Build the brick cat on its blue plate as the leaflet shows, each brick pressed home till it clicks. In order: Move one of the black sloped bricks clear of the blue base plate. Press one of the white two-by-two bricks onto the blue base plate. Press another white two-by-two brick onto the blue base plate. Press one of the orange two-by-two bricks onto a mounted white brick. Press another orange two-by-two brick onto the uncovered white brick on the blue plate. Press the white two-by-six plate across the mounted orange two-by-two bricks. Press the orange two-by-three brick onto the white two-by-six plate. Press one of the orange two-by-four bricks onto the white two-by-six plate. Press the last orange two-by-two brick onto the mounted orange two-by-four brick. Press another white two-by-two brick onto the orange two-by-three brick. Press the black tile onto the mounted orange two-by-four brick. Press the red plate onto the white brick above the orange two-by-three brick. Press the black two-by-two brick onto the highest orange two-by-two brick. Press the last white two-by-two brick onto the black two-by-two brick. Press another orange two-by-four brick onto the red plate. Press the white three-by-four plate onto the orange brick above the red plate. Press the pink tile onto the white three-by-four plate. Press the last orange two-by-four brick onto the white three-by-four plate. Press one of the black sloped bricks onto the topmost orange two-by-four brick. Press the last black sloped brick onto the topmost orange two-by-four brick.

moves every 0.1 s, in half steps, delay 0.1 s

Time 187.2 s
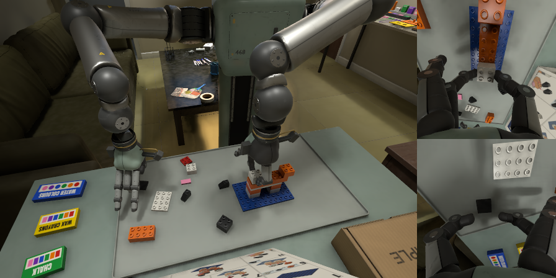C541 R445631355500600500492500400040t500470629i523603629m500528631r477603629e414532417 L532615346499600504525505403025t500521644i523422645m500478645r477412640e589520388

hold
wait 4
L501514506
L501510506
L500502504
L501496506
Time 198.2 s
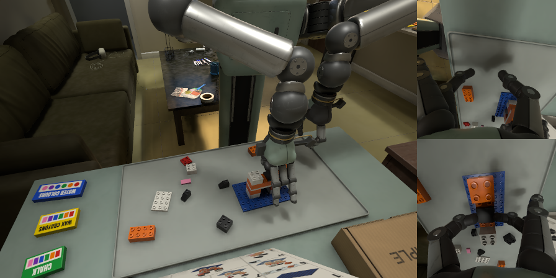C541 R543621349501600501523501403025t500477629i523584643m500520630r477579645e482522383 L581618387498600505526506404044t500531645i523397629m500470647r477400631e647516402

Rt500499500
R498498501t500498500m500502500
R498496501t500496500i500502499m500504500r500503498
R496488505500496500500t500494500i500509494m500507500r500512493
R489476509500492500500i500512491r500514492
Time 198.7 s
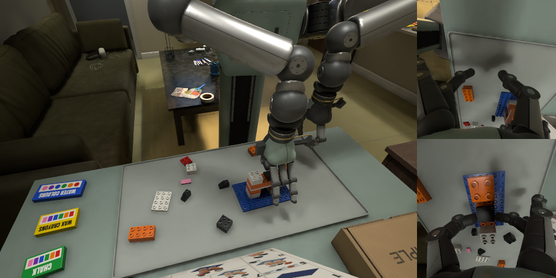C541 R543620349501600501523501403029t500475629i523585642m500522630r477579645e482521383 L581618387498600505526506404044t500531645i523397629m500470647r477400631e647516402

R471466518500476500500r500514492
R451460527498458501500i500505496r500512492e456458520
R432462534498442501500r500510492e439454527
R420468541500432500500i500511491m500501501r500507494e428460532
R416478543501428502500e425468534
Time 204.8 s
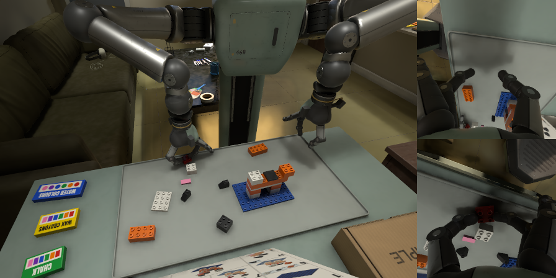C541 R480635382500600500581500559025t500476629i523592637m500519631r477594636e420531410 L580618387499600505526506404044t500531645i523397629m500470647r477400631e647516402

R543442474501474502500i500493504r500494504
R562448460501462502500i500493504r500493504
R576454452501450502500i500493504r500493504
R585458447500444500500t500504498i500494503m500493497r500494503e581462449
R586460446500444500500i500495503r500494503e586464453
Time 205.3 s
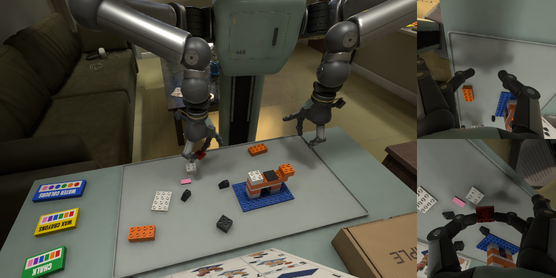C541 R495621372499600501556500583025t500476629i523584642m500519631r477585642e431522402 L581618387499600505526506404044t500531645i523397629m500470647r477400631e647516402

R585462447500444500500e587470459
R585464447500444500500i500499501e586474465
R585464447499446498500e591476469
R585470447499446498500i500501499r500501500e594480474
R581480449500446500500m500494498
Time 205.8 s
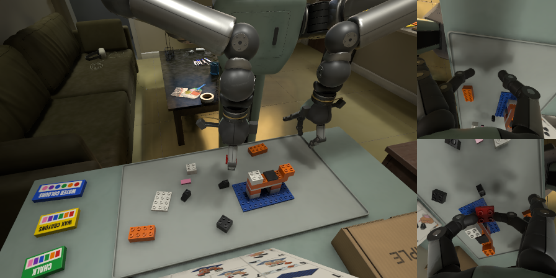C541 R516612358499600501511499599025t500476629i523580644m500519631r477580644e455513391 L581618387499600505526505404044t500531645i523397629m500470647r477400631e647516402

R566496458500456500500t500504499
R545510470499468498500
R523516484499482498500
R507514496
R499508503
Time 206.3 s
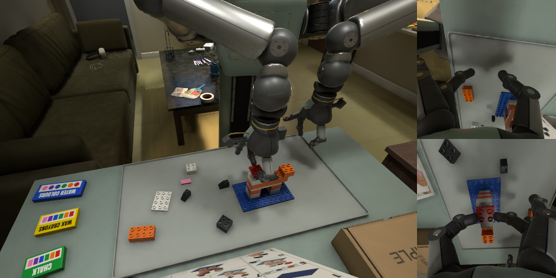C541 R532612347500600501475499597025t500476629i523581643m500519631r477582644e474513387 L581618387498600505526506404044t500531645i523397629m500470647r477400631e647516402

hold
hold
R498498501500498500500
hold
hold
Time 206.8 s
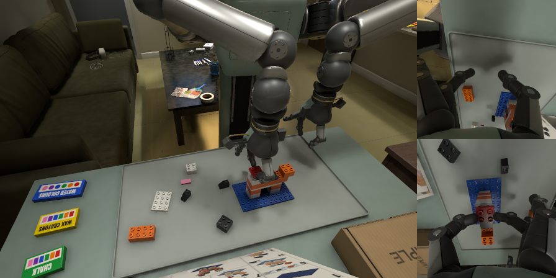C541 R532613347500600501474499597025t500476629i523581643m500519631r477582644e474514386 L581618387498600505526506404044t500531645i523397629m500470647r477400631e647516402

hold
hold
hold
R498498504
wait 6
R499504498
R500508496498502501500
R499508498
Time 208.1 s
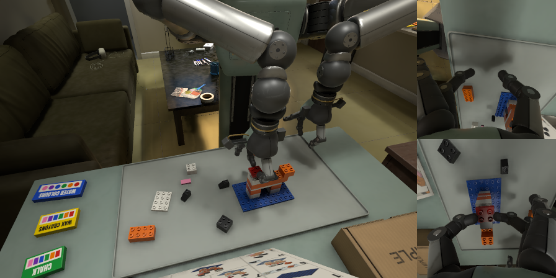C541 R531613347500600501474499597025t500476629i523581643m500519631r477582644e474514386 L581618388498600505526506404044t500531645i523397629m500470647r477400631e647516402

R498504501499500498500
R499506503
R499506503
hold
hold
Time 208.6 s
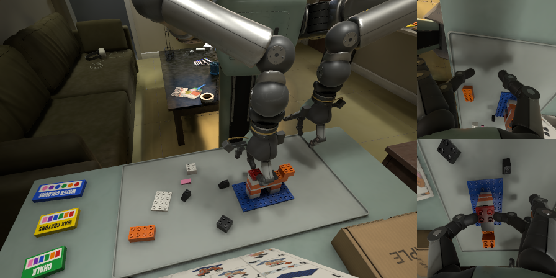C541 R531615346500600500475500597025t500476629i523581643m500519631r477582644e474515386 L581618388498600505526505404044t500531645i523397629m500470647r477400631e647516402

R499508503t500506497i500502499m500490495r500502499
R499512503t500509496i500501500m500485493r500501499
R499514503i500499501m500484492r500499500
R499516503t500510496i500497502
Ri500496502r500497501
Rm500484493r500497501
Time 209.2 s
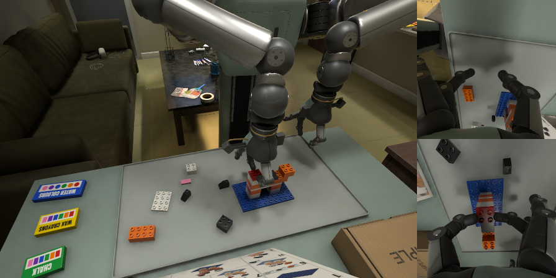C541 R531616346500600500475501597025t500477629i523581644m500519630r477581644e474516386 L581618388498600505526505404044t500531645i523397629m500470647r477400631e647516402

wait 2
R499508503
R499504503t500507497i500499500m500488495
R499500503t500502499m500496499
R499498503t500499500i500501500m500499500
Ri500501500m500501500
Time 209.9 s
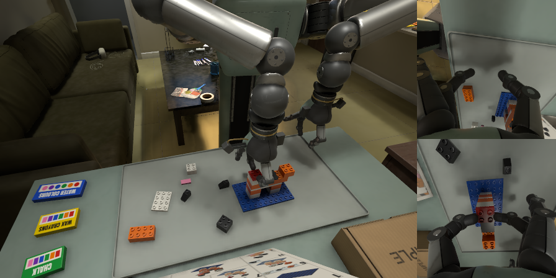C541 R531616346500600500475500597025t500476629i523578645m500519630r477578645e474516386 L581618387498600505526506404044t500531645i523397629m500470647r477400631e647516402

R499498503t500498500
Rm500502500
R498496501t500496500i500501499m500504500r500502499
R499486503t500494500i500512493m500508500r500512494
R499474503t500495500i500514492r500514492
R499470503t500497500i500516490r500517490
R499472503i500513491r500514490
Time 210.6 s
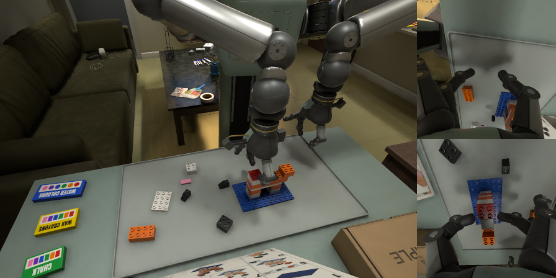C541 R531612346500600500475500597038t500471629i523590639m500527630r477589639e473514386 L581618387498600505526506404044t500531645i523397629m500470647r477400631e647516402

R499482503i500510492r500510492
Rr500505496
R498498501i500504497r500502498
hold
Rr500504497
Rt500495506m500506506
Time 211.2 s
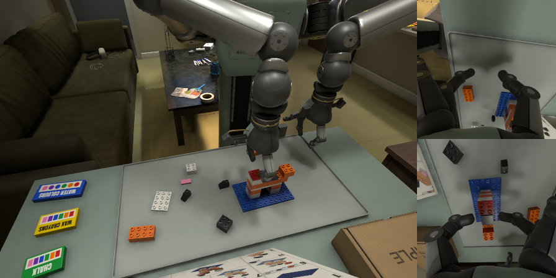C541 R531610346500600500475500597040t500470629i523602629m500528630r477598633e473512387 L581618387498600505526506404044t500531645i523397629m500470647r477400631e647516402

Rt500483514m500520514r500504496
Rt500465517m500535516r500504496
Rt500464512m500538510
hold
Rt500483499m500513500
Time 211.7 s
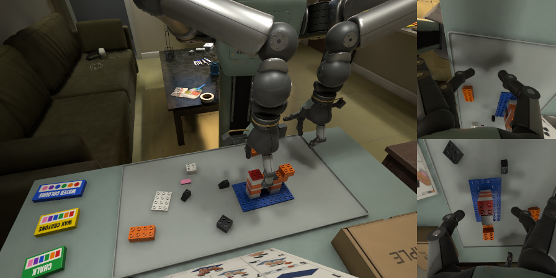C541 R531610346500600500475500597101t500442646i523603629m500561647r477599633e473512387 L581618387498600505526506404044t500531645i523397629m500470647r477400631e647516402

Rt500491498
Rm500501500
R498500501t500500499m500498500
R491504493500494500500t500505500m500495500
R481510481501484502500t500508500m500492500
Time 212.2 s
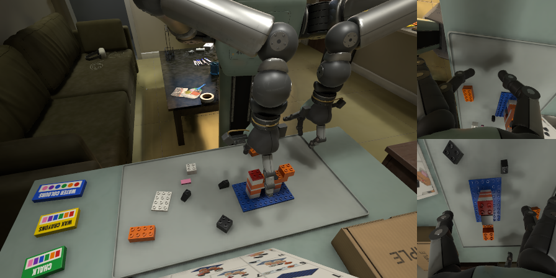C541 R531610346500600500475500597126t500426645i523603629m500573647r477599633e473512387 L581618387498600505526506404044t500531645i523397629m500470647r477400631e647516402

R467520464503470501500t500510500m500490500
R451532450503458501500t500510499m500490499
R442538439504452502500t500508499m500490499
R439538434502448503500t500507499m500490499e517532485
R444536438501450502500t500506500m500490500e512546481
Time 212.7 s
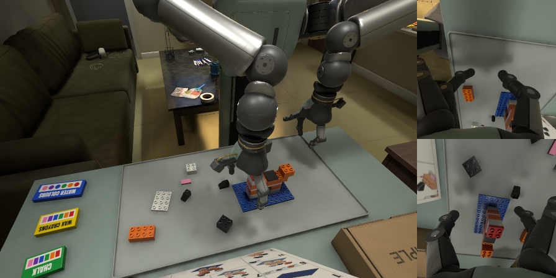C541 R523616337499600502451498587105t500437645i523603629m500560647r477599633e475516386 L581618387498600505526506404044t500531645i523397629m500470647r477400631e647516402

R446532446501454502500t500506500m500489500e512550481
R462524460501466502500t500507500m500488500e513542487
R477514477499478503500t500508500m500488500e514526492
R489506490t500509500m500488500
Rt500509500m500488500
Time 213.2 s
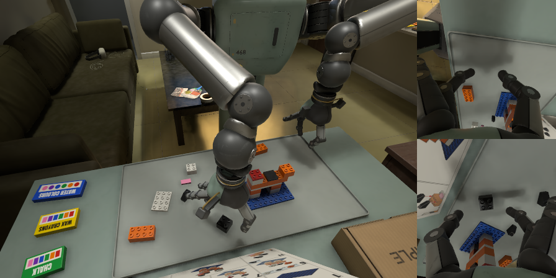C541 R509625321496600503420495560078t500447645i523603629m500543646r477599633e477525382 L581618387498600505526506404044t500531645i523397629m500470647r477400631e647516402

Rt500509500m500494500
Rt500509500m500495500
Rt500509500m500496500
Rt500509500
Rt500510500
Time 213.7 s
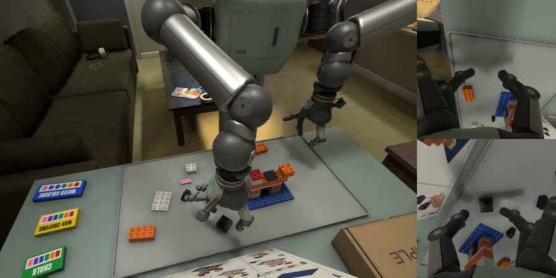C541 R509625321495600503419495559056t500458645i523603629m500532647r477599633e478526382 L581618387498600505526506404044t500531645i523397629m500470647r477400631e647516402

Rt500503499i500499501m500494499r500503497
Rt500501500i500500499m500499500r500504496
Rt500502500i500500499m500501500
Rt500504500i500500499m500497500r500504496
Rt500509498i500498502m500489497r500501499
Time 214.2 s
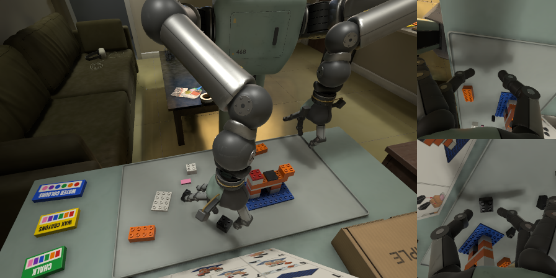C541 R509625321495600503419495559046t500465645i523602630m500528646r477598633e478526382 L581618387498600505526506404044t500531645i523397629m500470647r477400631e647516402

Rt500502500i500501500m500501500r500504496
R498498504500498500500i500500501r500502498
R498506504i500501499r500505495
R499514503
R500526504
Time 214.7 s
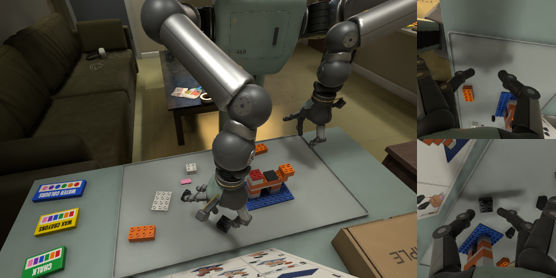C541 R509625321495600503419495558041t500469645i523603629m500527646r477597634e478526382 L581618387498600505526506404044t500531645i523397629m500470647r477400631e647516402

R500534504t500501500i500502498m500499500
R500530504t500505500m500496500
R500520504499500498500
R499510503t500505500m500496500
Rt500505500m500496500
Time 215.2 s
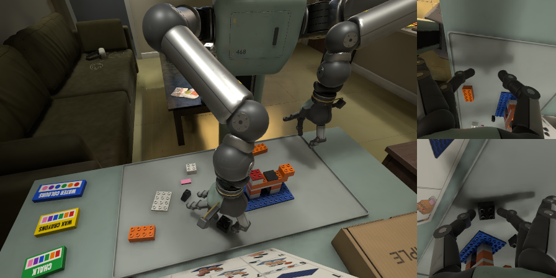C541 R509633322496600503419495558037t500471645i523599632m500526646r477598633e477530381 L581618387498600505526506404044t500531645i523397629m500470647r477400631e647516402

Rt500505500m500496500
Rt500505500m500496500
Rt500505500m500496500
Rt500503499m500496499
Rt500506498i500500499m500489497r500502498
Rt500510496i500496503m500483494r500498501
Ri500494505m500484494r500496503
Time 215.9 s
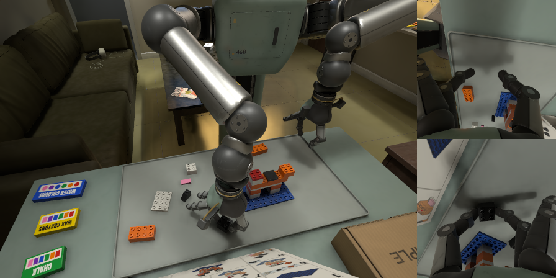C541 R509633321496600503419495558028t500477645i523599632m500522647r477597634e477531381 L581618387498600505526506404044t500531645i523397629m500470647r477400631e647516402

Rt500511496i500495504m500483494r500496503
R499496503t500511497i500497502r500497502
R503486505i500497502
R508470509500502500500
R523446519500510500500i500497502r500501499
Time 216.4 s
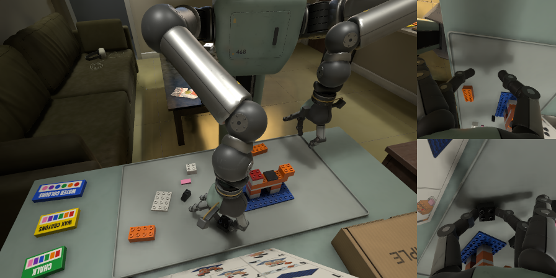C541 R509633322496600503419495558026t500477645i523591639m500521646r477589640e477530381 L581618387498600505526506404044t500531645i523397629m500470647r477400631e647516402

R539426530500518500500
R555414541500526500500
R567414549502530499500
R577428554502532499500e534456514
R583442560500536500500e544454515
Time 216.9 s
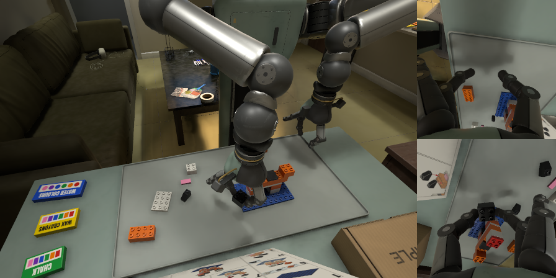C541 R521613330497600503431496572026t500477645i523588641m500521646r477584643e478519384 L581618388498600505526506404044t500531645i523397629m500470647r477400631e647516402

R587466562501540502500e548466513
R593488565502542499500e551486507
R590504565502540499500e546508498
R579512558500536500500e543512498
R553514538499524498500e533504501
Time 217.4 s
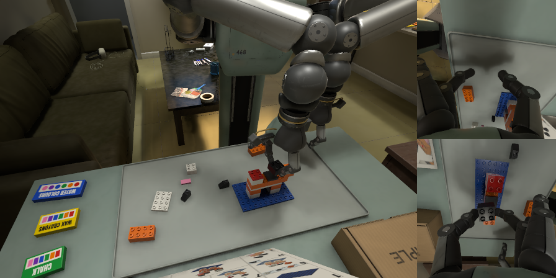C541 R546606347498600505462495592026t500477645i523587641m500521646r477584643e489512387 L581618388498600505526506404044t500531645i523397629m500470647r477400631e647516402

R528512523501514497500e520500502
R509504511e509502499
R500500504
R498500501500500500500
hold
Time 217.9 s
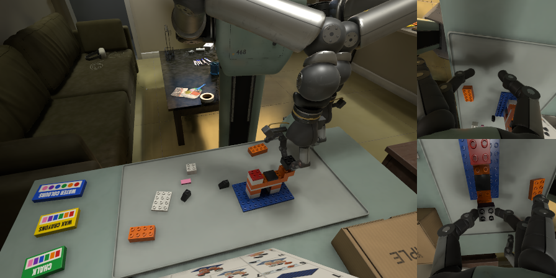C541 R554608352499600505474495596026t500477645i523587641m500521646r477584643e494512387 L581618387498600505526506404044t500531645i523397629m500470647r477400631e647516402

Rt500513495m500481493r500505497
Rt500521491i500501499m500469486r500506496
Rt500527488m500462480
Ri500499500m500461479r500503498
Ri500497502
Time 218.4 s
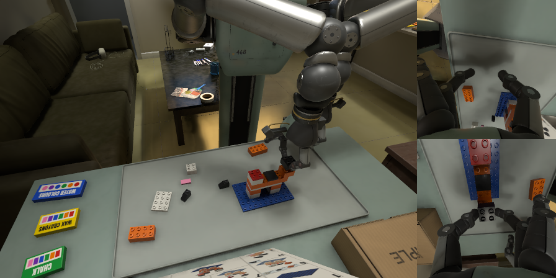C541 R554608352499600505474495596025t500478644i523588640m500521646r477587642e494512387 L581618387498600505526506404044t500531645i523397629m500470647r477400631e647516402

Ri500495503
hold
Ri500498501r500502499
hold
hold
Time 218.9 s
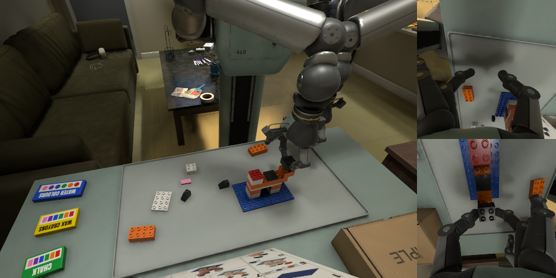C541 R554608352499600505474495596025t500479644i523583643m500521646r477587641e494512387 L581618387498600505526506404044t500531645i523397629m500470647r477400631e647516402

R498504501i500499500
R497508499
R497508499
R498506501i500497501
R498506501
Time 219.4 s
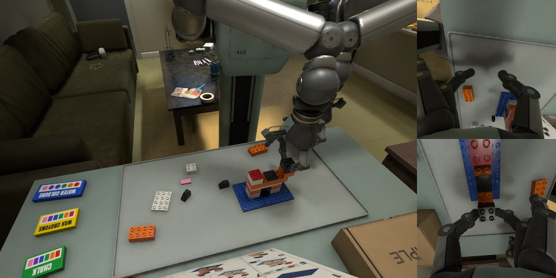C541 R554610352499600505474495596025t500479644i523582643m500521646r477589640e494513386 L581618387498600505526506404044t500531645i523397629m500470647r477400631e647516402

R499506503i500496502
R499508503
R498512504
R498514504
R498514504
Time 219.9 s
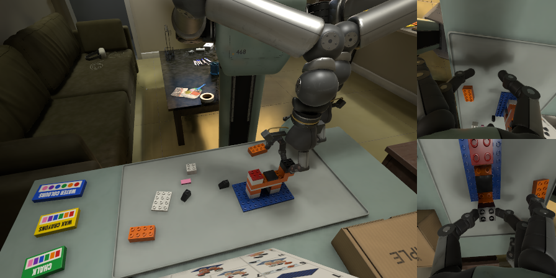C541 R554611352499600505474495597025t500479644i523578645m500521646r477589640e494514386 L581618388498600505526505404044t500531645i523397629m500470647r477400631e647516402

R498512504
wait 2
R499508503t500514495m500477491
R498502501t500501500m500497500
R498500501t500499500m500500501
R498498501m500499500
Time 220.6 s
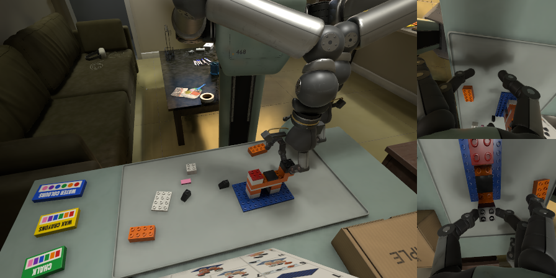C541 R554611351499600505474495596026t500478644i523578645m500522646r477589640e495514386 L581618388498600505526506404044t500531645i523397629m500470647r477400631e647516402

Rt500499500m500499500
R498496501t500499500m500500499
R495486503t500495500m500503499
R487474506498494501500t500497500i500507496m500500499r500504497
R465470512500480500500t500494500i500509495m500504500r500505496
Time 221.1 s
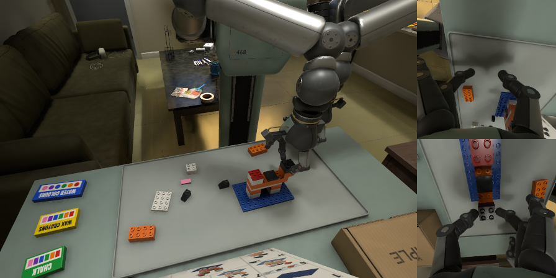C541 R554610351499600505474495596032t500475644i523578645m500525646r477589640e494513386 L581618387498600505526506404044t500531645i523397629m500470647r477400631e647516402

R441472519500464500500t500495500i500514492m500504500r500508494
R412488525500448500500i500516490r500509493
R394506529500438500500i500515490r500508493
R388520530500434500500i500510492r500506495
R389526529501434502500i500506495e420484522
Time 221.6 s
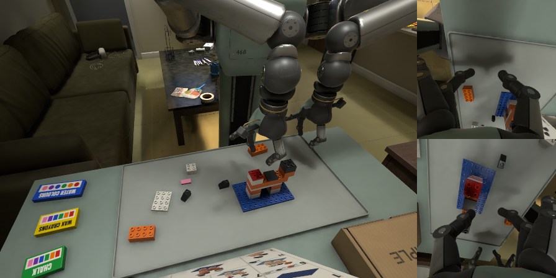C541 R533607357497600503435495576042t500470645i523598633m500529646r477599632e477506390 L581618388498600505526506404044t500531645i523397629m500470647r477400631e647516402

R394534529501434502500e426490524
R395538531500434500500r500501499e415512518
R395542531500436500500i500504496e398544512
R394542529501436502500e401550518
R397540527501438502500e406552526
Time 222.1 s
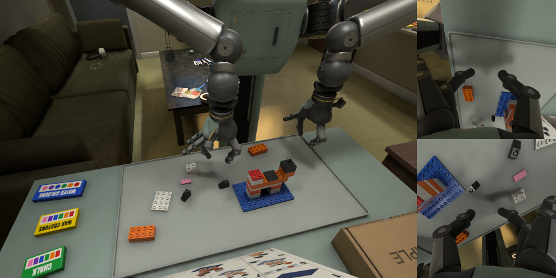C541 R506616364496600501404496529042t500469645i523600632m500529646r477602629e452508396 L581618388498600505526506404044t500531645i523397629m500470647r477400631e647516402

R404536527499442503500t500499500e416542532
R432526522499456503500e444526527
R457516514500472500500e460524519
R480506505500486500500
hold
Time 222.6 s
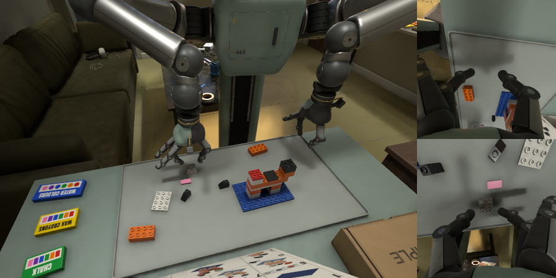C541 R484625370496600499402496483043t500469645i523600632m500529646r477603629e431518404 L581618388498600505526505404044t500531645i523397629m500470647r477400631e647516402

hold
hold
hold
hold
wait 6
R504506502
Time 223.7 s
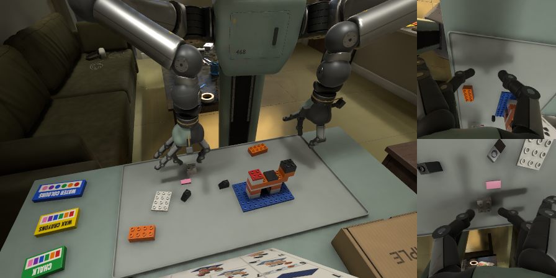C541 R484625370495600499402495482043t500469645i523600632m500529646r477603629e431518404 L581618387498600505526506404044t500531645i523397629m500470647r477400631e647516402

R505514504
R505526504499502503500
R504534502t500501500i500503497m500499500e506528483
R504528502t500504500m500496500
R501518502
